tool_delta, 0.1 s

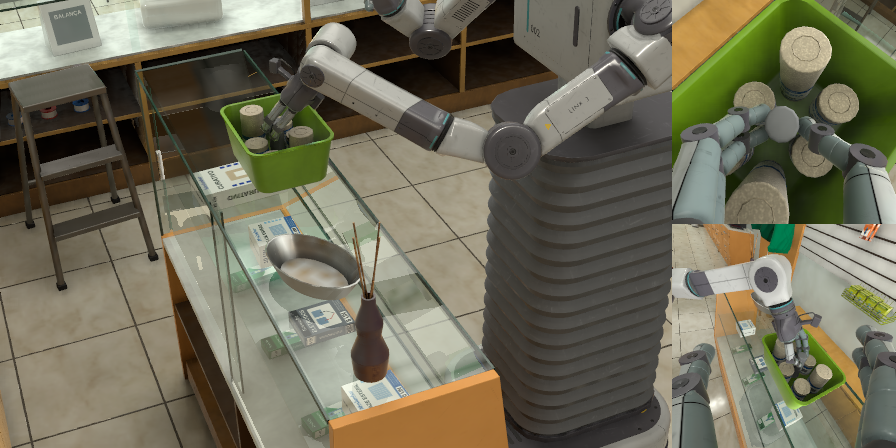R -37 806 1996, -20 34 -92, -96 -28 11, 126, tips 0 -75 146, 12 74 147, -12 74 147. L -156 1017 1847, -49 83 27, 49 0 87, 23, tips 0 20 145, 12 -20 146, -12 -20 147. Camera 1109, -2 56 83, 100 4 0

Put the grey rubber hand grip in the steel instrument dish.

R500500500500500500500 L503501495500500500485t500495498i500504499m500505499
